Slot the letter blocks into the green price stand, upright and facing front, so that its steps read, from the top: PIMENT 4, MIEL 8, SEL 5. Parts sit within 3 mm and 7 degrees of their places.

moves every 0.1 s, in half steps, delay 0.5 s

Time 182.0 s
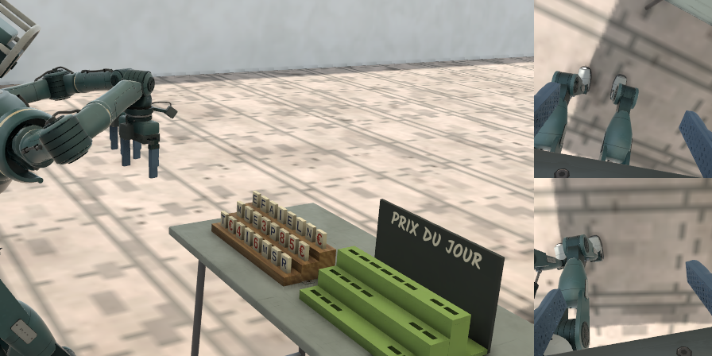C518 R429634674499600499568500427110e404596606 L405649761499600501568501427110e345608804

hold
B500499500
B502497500
B503494501
B505490502
B506487502
B508484502
B509481503
B511477503
B512475503
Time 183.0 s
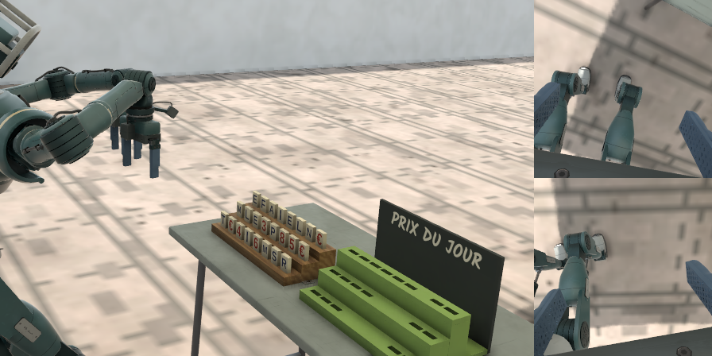C518 R430634673499600499568500427110e407596605 L406649761499600501568501427110e348608803

B513473504
B514471505
B516468505
B517466504
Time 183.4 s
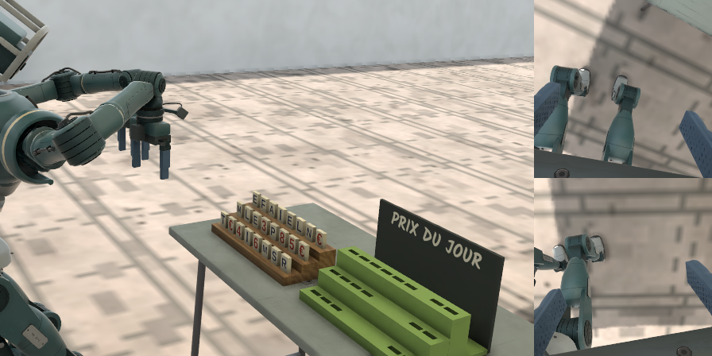C518 R438634671499600499569500427110e416596602 L413649758499600501569501428110e355608800

B517464505
B518463505
B519462505
B519461505
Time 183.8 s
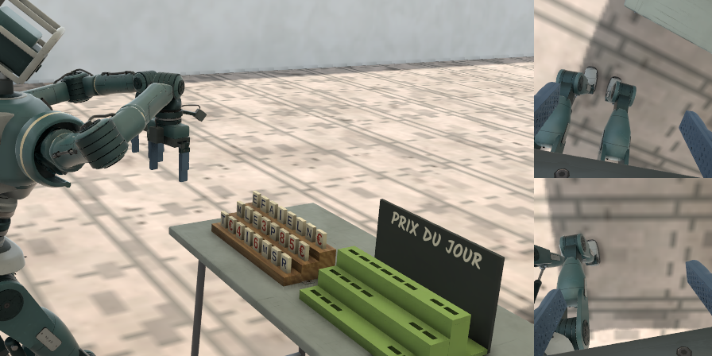C518 R451634668499600499570500428110e430596599 L425649755499600501570501428110e366608796

B519460506
B520459506
B520459506
B520460506
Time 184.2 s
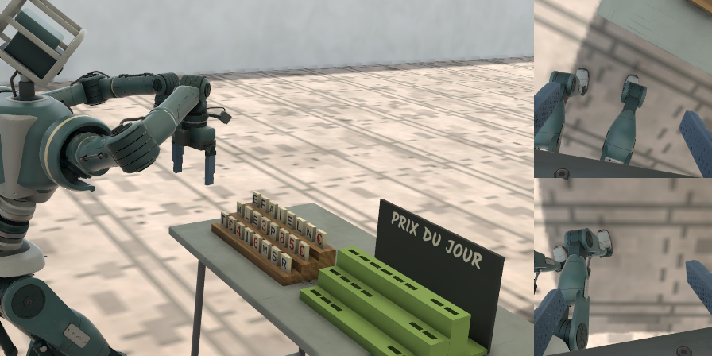C518 R467634664499600499571500429110e448596594 L440649750499600501571501429110e381608790

B520460506
B519461506
B519461505
B518463505
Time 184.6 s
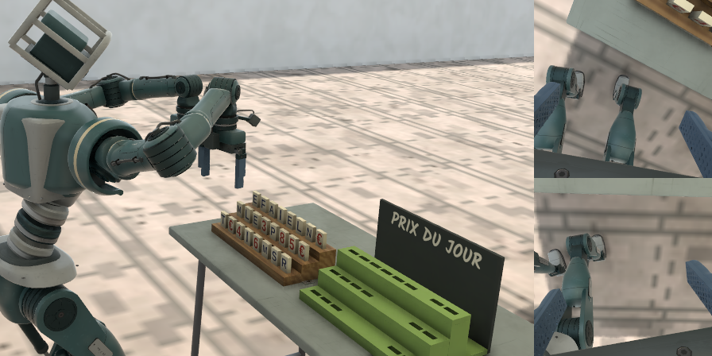C518 R485634659499600499572500430110e467596590 L457649745499600501572501431110e397608785

B518464505
B517466505
B516467505
B514469504
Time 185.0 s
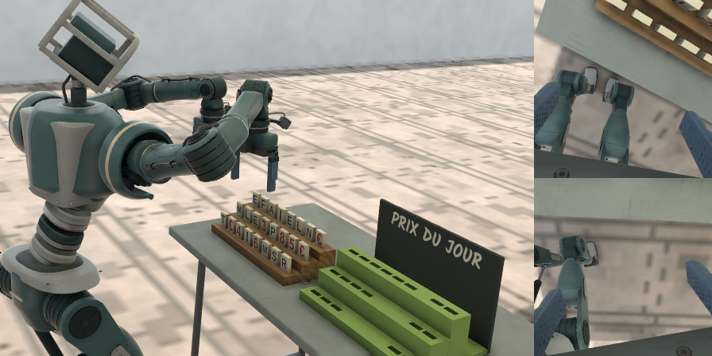C518 R504634656499600499573500432110e486596586 L473649741499600501573501432110e413608779

B513472504
B513475504
B511477503
B510480503
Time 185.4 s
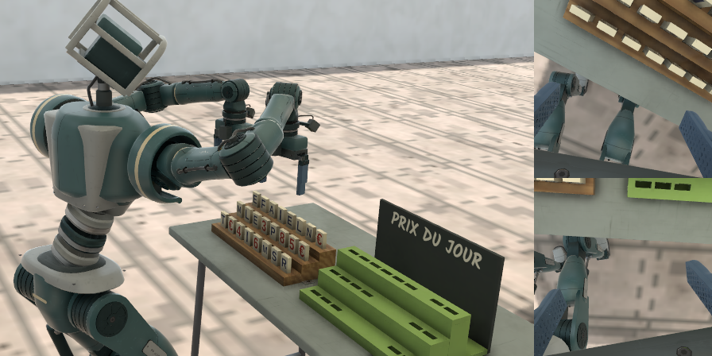C518 R520634652499600499574500433110e503596582 L489649737499600501574501433110e427608775

B508483502
B507486502
B505489501
B504492501
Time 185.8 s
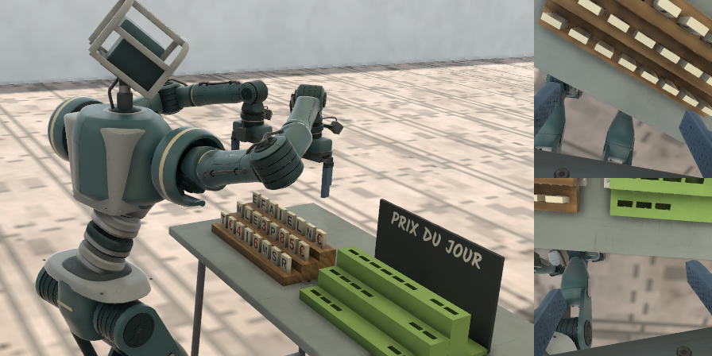C518 R532634650499600499575500433110e516596580 L500649735499600501575501434110e438608772

B502495501
hold
hold
hold
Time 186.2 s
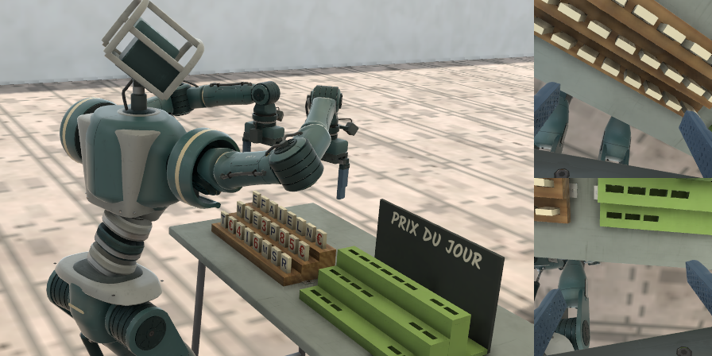C518 R540634649499600499575500434110e523596578 L507649733499600501575501434110e444608770

hold
hold
E502503
E507511
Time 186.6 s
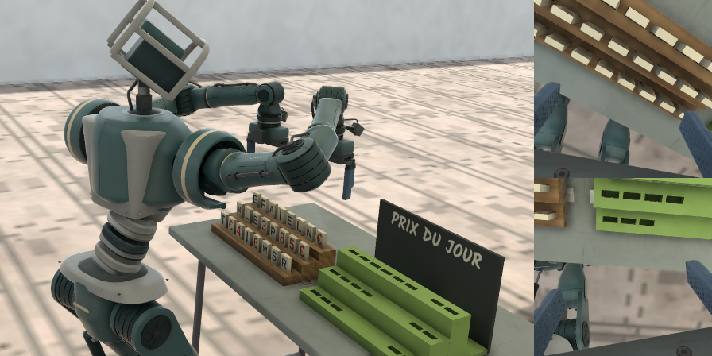C518 R542634648499600499575500434110e525596578 L509649733499600501575501434110e445608769

E511519
E511518
hold
hold
hold
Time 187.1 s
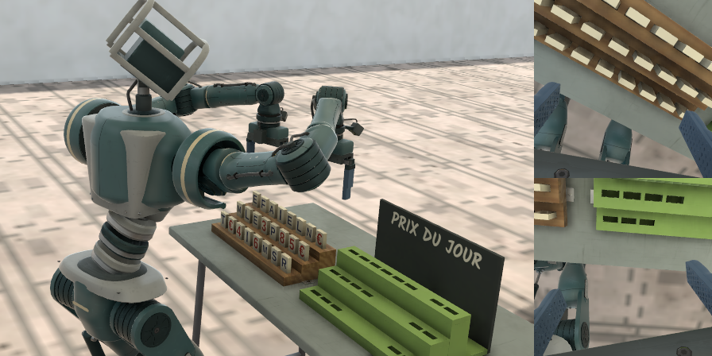C518 R542634648499600499575500434110e525596578 L509649733499600501575501434110e445608769

hold
hold
hold
R500500500500500500460 L484492506
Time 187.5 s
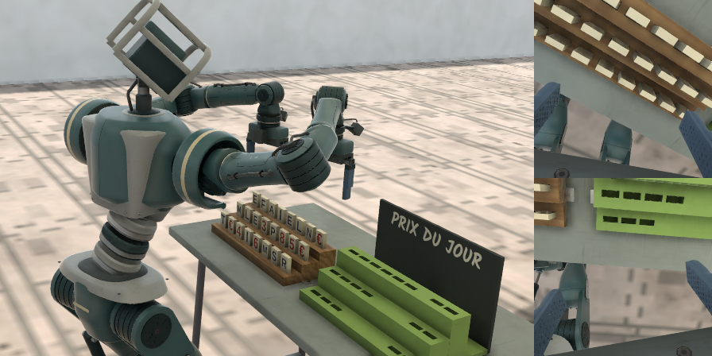C518 R542634648499600499575500434110e525596578 L509649733499600501575501434110e445608769

R500500500500500500460 L463482512
R500500500500500500460 L439470521e448468534
R500500500500500500460 L423462527e432460540
R500500500500500500460 L419458528e424454536
R500500500500500500460 L417458527e419456532
R500500500500500500460 L416458529e420466528
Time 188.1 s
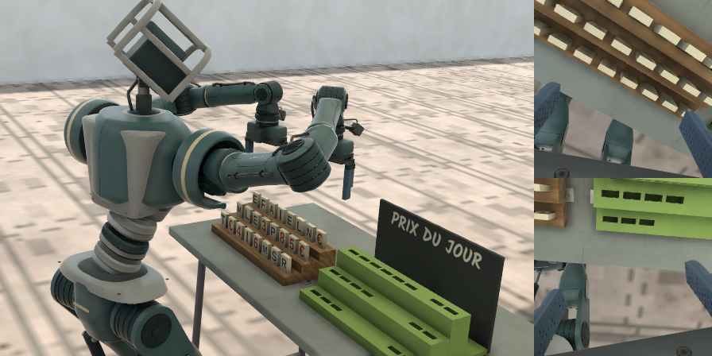C518 R542634648499600499575500434099e525596578 L505647734499600501575501434110e443607772

R498500499500500500461 L414458528e419476526
L416460529e413468518
R500500500 L416458529e413468511
L416458529e414478509
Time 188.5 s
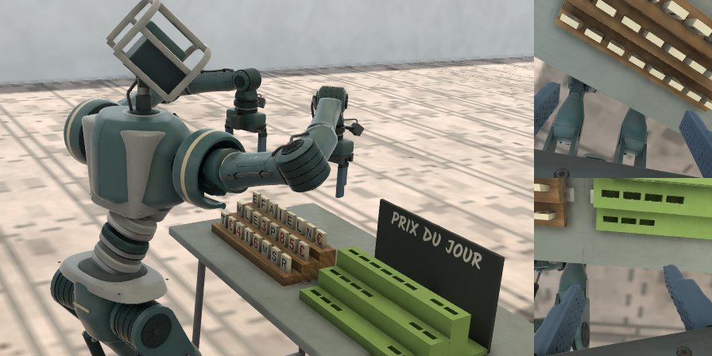C518 R542634648499600499575500434063e525597578 L489639739500600501575500434110e427598779

L416458529e410476502
L416458529502500501500e409480497
L417458527e409482491
L416460529e410488487
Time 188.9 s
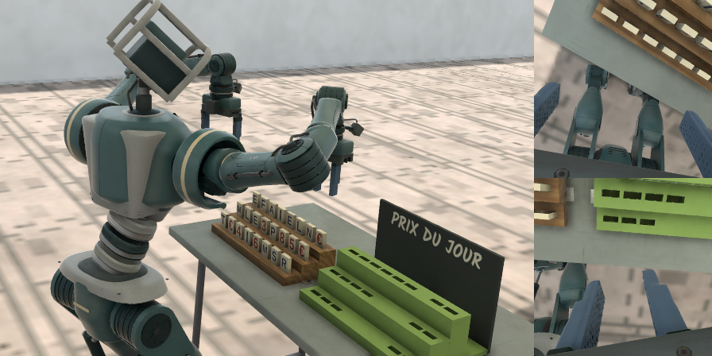C518 R542634648499600499575500434027e525596578 L471630745500600500576500434110e409592783

L418460529e414496487
L416458529e416498481
L419458528e423502479
L423460527e431506479
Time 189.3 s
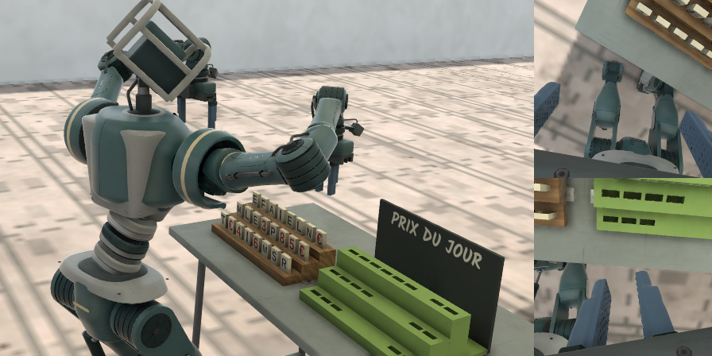C518 R542634648499600499575500434024e525596578 L453621751500600501576500434110e389588783

L428464524e430496468
L437470521e430482456
L449474516e439476452
L467482511e462482466
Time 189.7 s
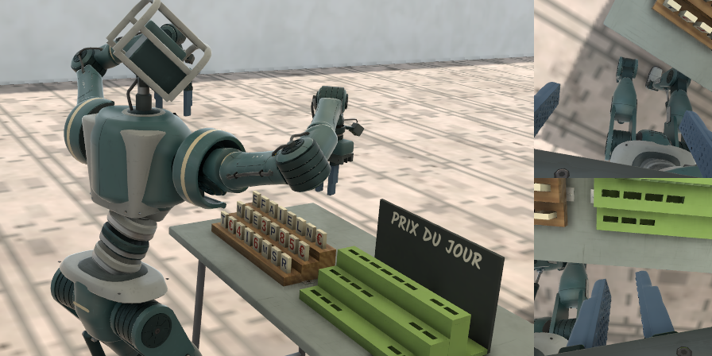C518 R542634648499600499575500434024e525596578 L436612757500600501575500434110e371588780

Le484492485
hold
hold
L500500500
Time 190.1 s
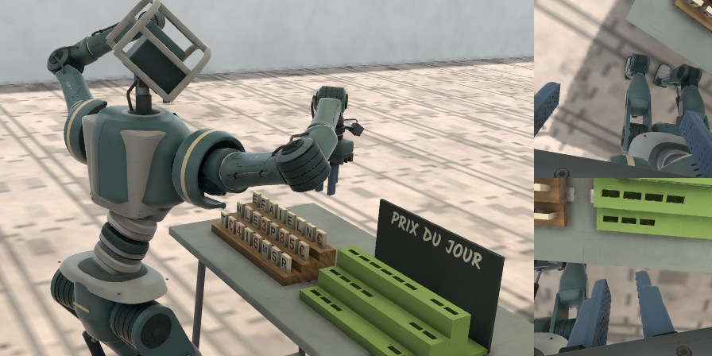C518 R542634648499600499575500434024e525597578 L422606761500600500576500434110e357585772

hold
R501502502502504501500
R503506505503510503500e504510499
R505512510505516506500e512518502
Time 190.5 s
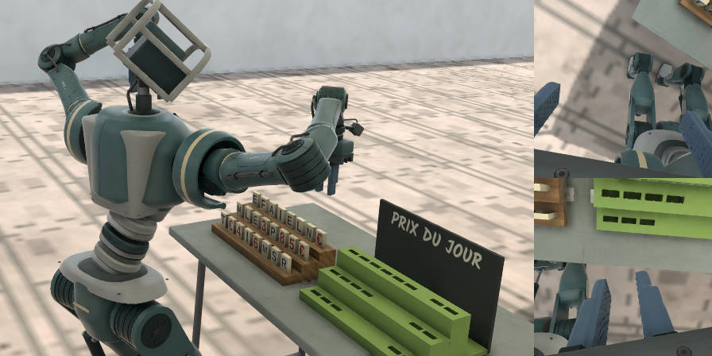C518 R542634648499600499575500434024e525597578 L421605762500600500576500434110e355584770

R507518512508522507500e514528502
R507522519510528509500e515532500
R508526523511534512500e519538506
R508530530510538516500e524538511
R507534538509540517500e527540514
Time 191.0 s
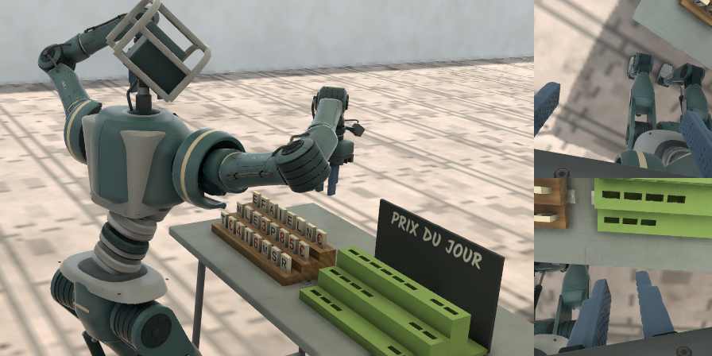C518 R542635649498600501572502431024e526598578 L420605762500600501576501435110e355584770

R506536543507544519500e532544520
R503536551505546518500e536546526
R499538558501546519500e540540535
R497538564498546520500e540534541
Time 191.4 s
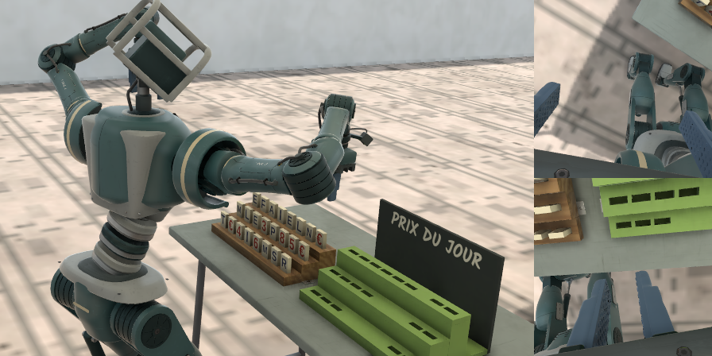C518 R543639653491599509555512417024e530606579 L420605762500600501576501435110e355584770

R494536567496548520500e540530548
R492534567492548519500e539522551 Le500500500
R490532566487546515500e541512556
R489530570484548512500e539500564 Le500498500
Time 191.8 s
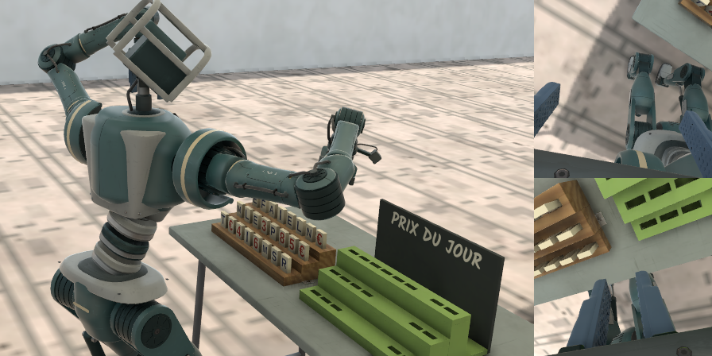C518 R544647663482597517524521405024e537615585 L421604762500600501576501435110e355584770

R489530565483546509500e535492565 Le501498498
R491526558482546505500e530484561 Le501502498
R495524551481544501500e524476559
R499522544480544496500e520468558
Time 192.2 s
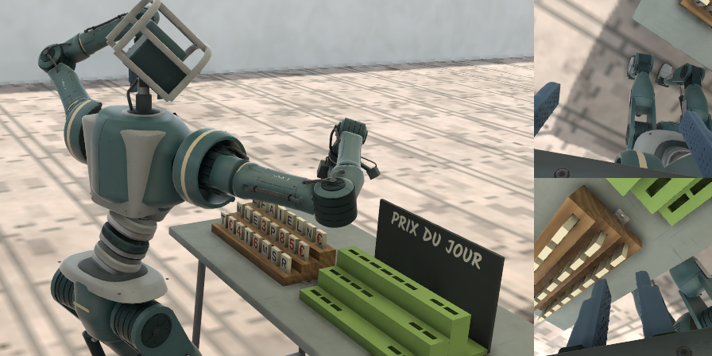C518 R543654676476595520489518402024e545620595 L421605762500600501576501434110e355584770

R504518535481542492500e515466548
R508516528482540490500e511464547
R510514524485536489500e508464544
R513510519488534486500e504466535
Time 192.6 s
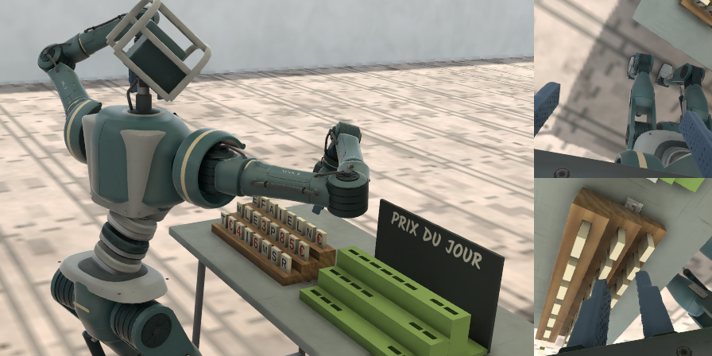C518 R541660690477596515456503410024e552617609 L421605762500600501576501435110e355584769

R515506513491530487500e500466527
R516504509493526488500e498468520
R515502505495522490500e498478520
R511502503496516493500e498482514
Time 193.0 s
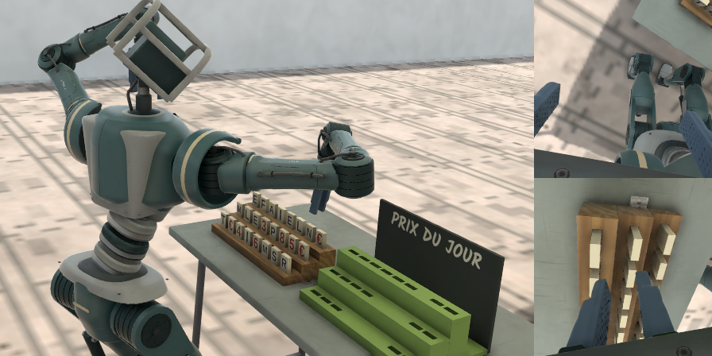C518 R542664697486599506432495427024e555609619 L421604762500600501576501434110e355584770

R508500502497510495500
R504500501
hold
hold
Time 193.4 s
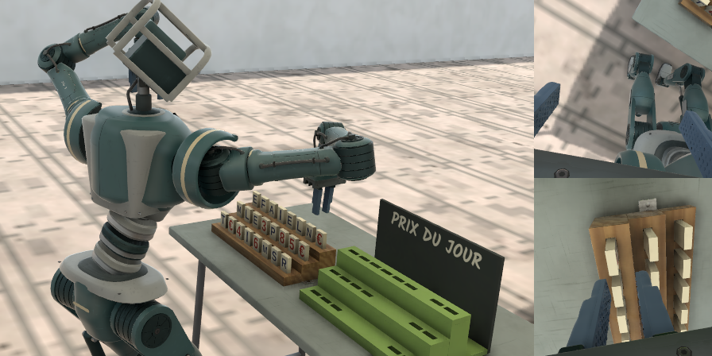C518 R546665700497600502418498443024e555603624 L421605762500600501576501435110e355584770

R500504500
R498524506
R497548510498500499500
R498568508
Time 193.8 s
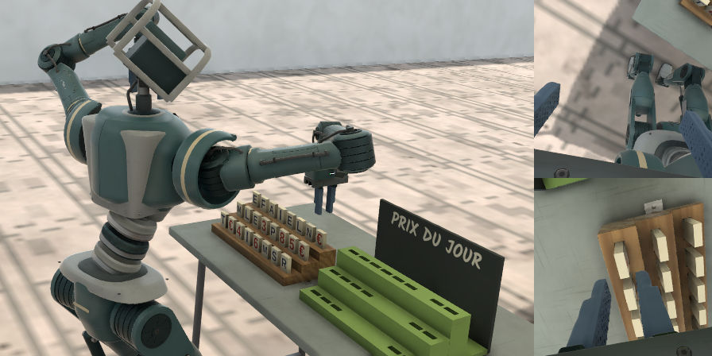C518 R547665700500600500414500449024e554602625 L421605762500600501576501435110e355584770

R499576502498498499500
R498564499
R498542499
R500518500
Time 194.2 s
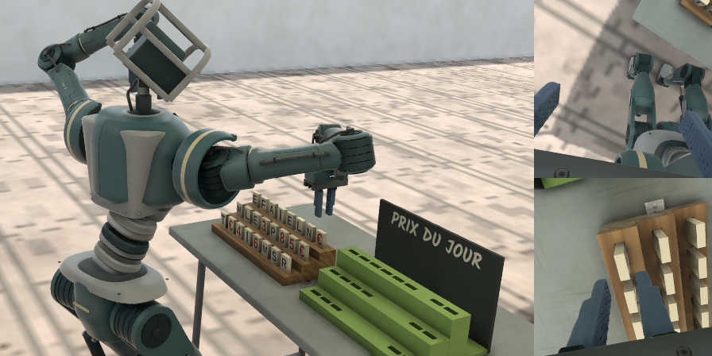C518 R547670701500600500414500449024e555603627 L420605762500600501576501435110e355584770

R500506500
R500500500
hold
R500500500500500500475
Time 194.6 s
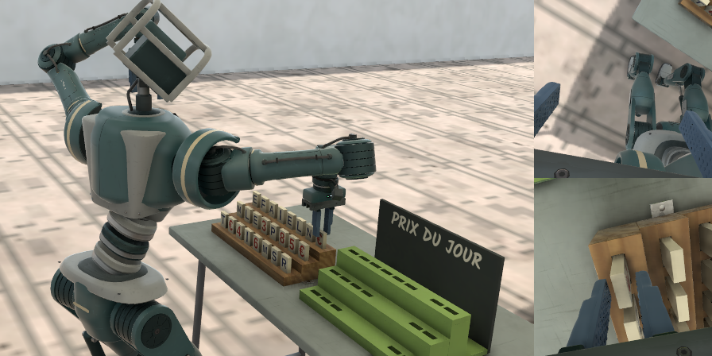C518 R547683702500600499414500448024e556608630 L421605762500600501576501435110e355584770

R502500501
hold
hold
R500498500
R500496500e499494504
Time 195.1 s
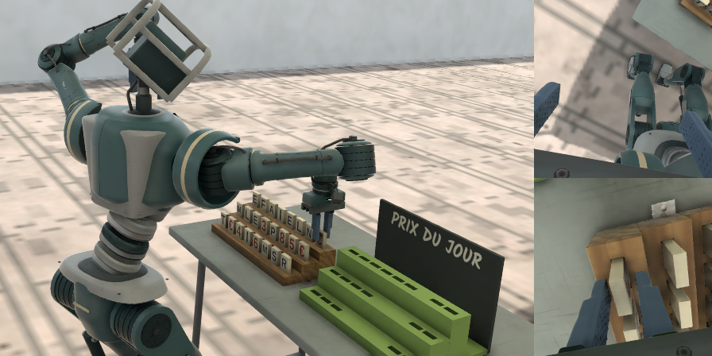C518 R547684702500600499414500448020e556608630 L421605762500600501576501435110e355584770

R502488501e498488499
R502470501
R502450494
R508436475
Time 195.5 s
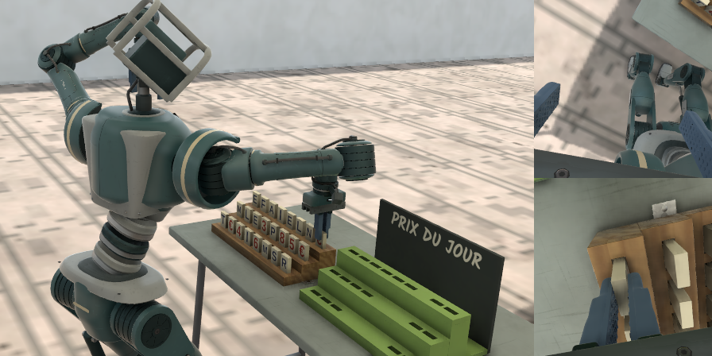C518 R547684702500600499414500448011e556608630 L421605762500600501576501435110e355584770

R518436449
R526452420
R532470401
R535488391
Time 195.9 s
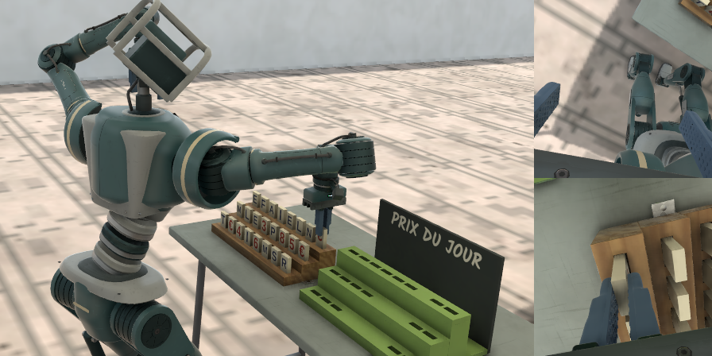C518 R547678701500600499414500448011e556605629 L421605762500600501576501435110e355584770

R536498388
R537504386
R537506386
R537508386498502499500
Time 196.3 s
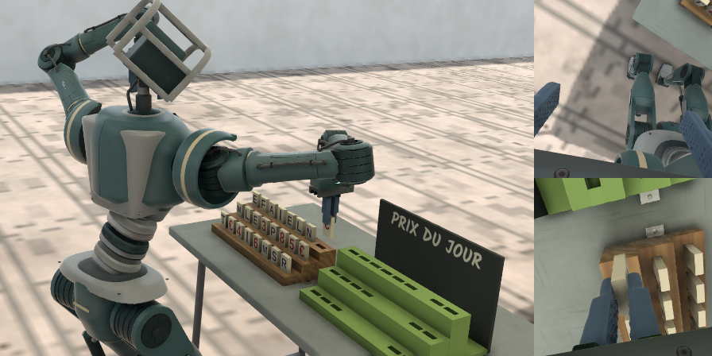C518 R552667686500600500415500448011e552607611 L421605762500600500576501435110e355584770

R537508386e437560433
R537508386e436560443
R536506388e437552452
R537506386e441530459
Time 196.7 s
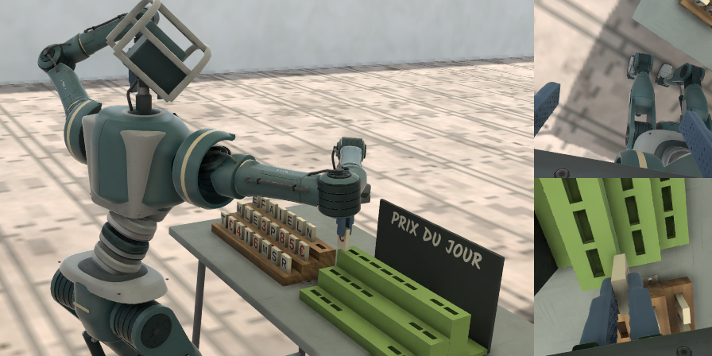C518 R559667663500600500415500448011e542619590 L421605762500600500576500435110e355584770

R537506384496500499500e445502460
R537506384e448486463
R537506384e457474470
R537506386
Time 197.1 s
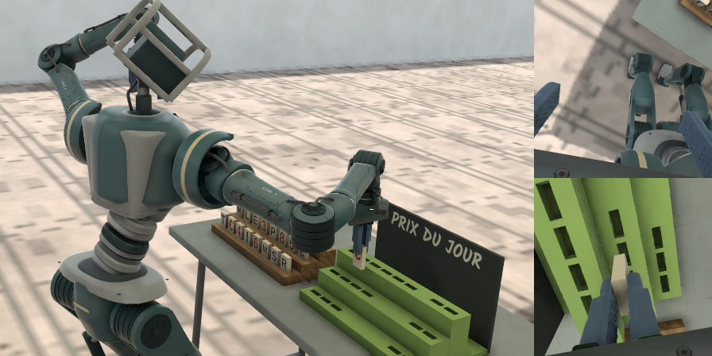C518 R567669640499600501414500449011e528631577 L421604762500600501576501434110e355584770

R536506388
R536510388
R535518391496500499500e485502493
R528528406e492508498
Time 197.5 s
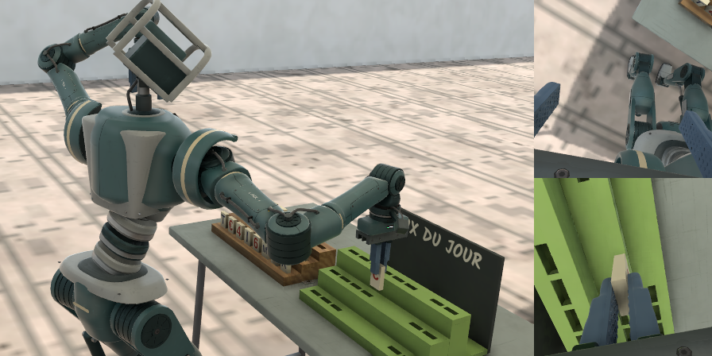C518 R574670616499600500414499449011e517630570 L421604762500600501576501435110e355584770

R523536425
R516538455
R506532479
R501518496
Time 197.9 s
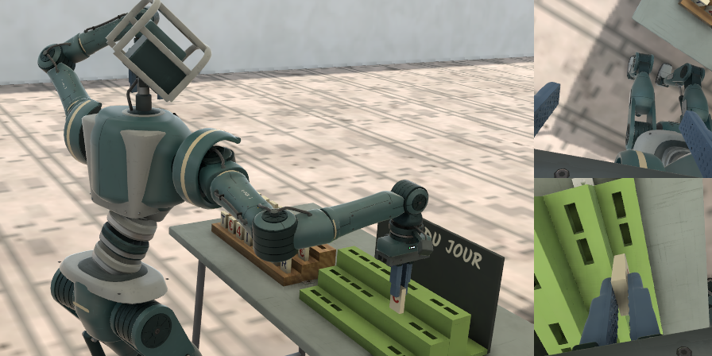C518 R582673593499600500414499449011e512629567 L421605762500600501576501435110e355584770

R500506500
hold
hold
hold
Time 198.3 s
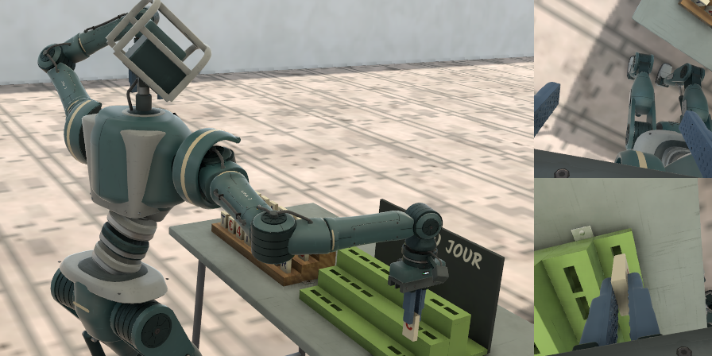C518 R586680582500600500414499449011e512629567 L421605762500600501576501435110e354584770

R502512509
R504528516
R503542518
R503544511e503510503
R500536506
R499526502
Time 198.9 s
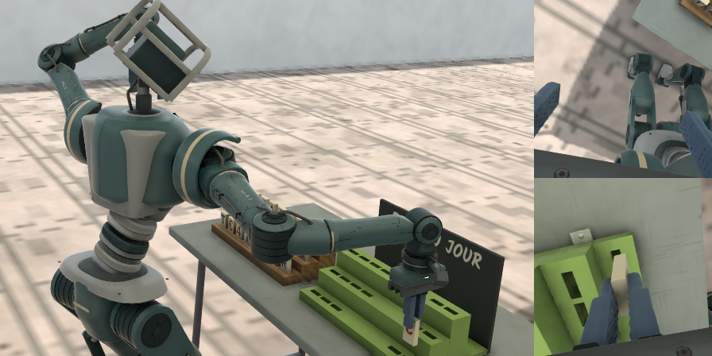C518 R586681582500600499414499449011e512629567 L421605762500600501576501435110e355584770

hold
hold
R500500500
hold
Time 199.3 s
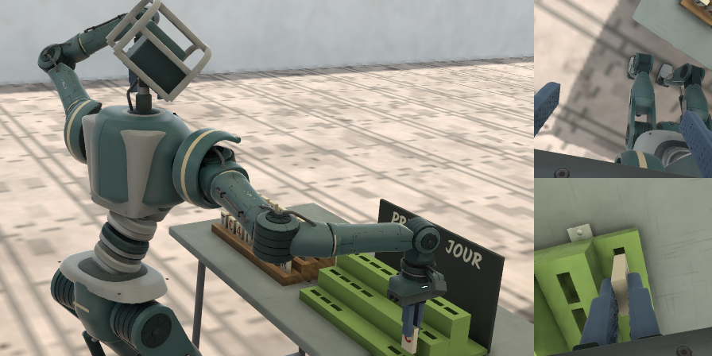C518 R586689586500600499414499449011e513631568 L421605762500600501576501435110e355584770

hold
R502502499
R503506497501500502500
R502508499
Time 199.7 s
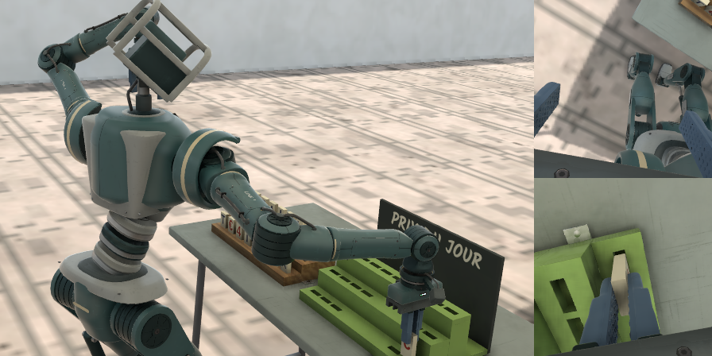C518 R586692586500600499414499449011e513631568 L421605762500600501576501435110e355584769

R500510500
R500510500
R500510500
R500510500
R500510500
R500510500
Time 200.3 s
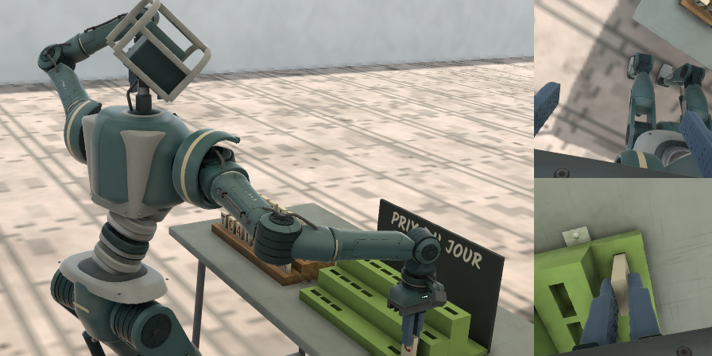C518 R587693585498600500414499449011e514631568 L421605762500600501576501435110e355584769

R500510500
hold
hold
hold
